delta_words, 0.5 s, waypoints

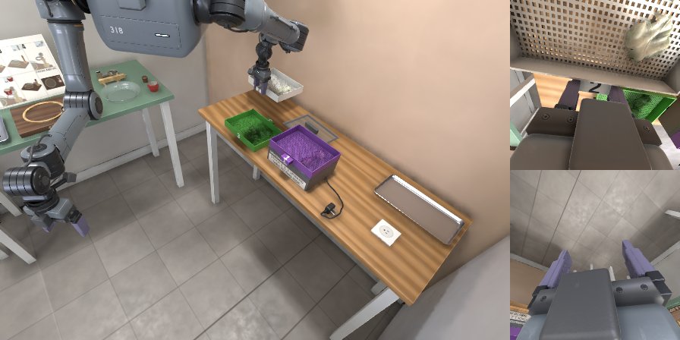R -496 717 407, 0 100 0, -100 0 10, 94. L 81 747 1303, -1 100 0, 63 1 -78, 49. Base. Camera 876, 5 73 69, 100 -7 0

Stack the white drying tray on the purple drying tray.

R right 0 L right 18 up 46 near 82 tipaway 0 close 10 B500499500
